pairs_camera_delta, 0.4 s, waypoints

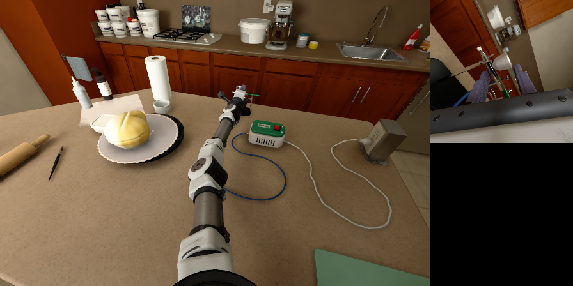R 142 -265 963, 32 -63 71, 19 -69 -70, 47. Base. Head 0 42. Camera 1479, 0 -74 -67

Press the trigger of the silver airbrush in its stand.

position x=-10 y=+14 z=-6 rotation rx=-3.6 ry=+5.4 rz=-6.2 grip=+1 | base forward=+0 left=+0 turn_left=+0.0
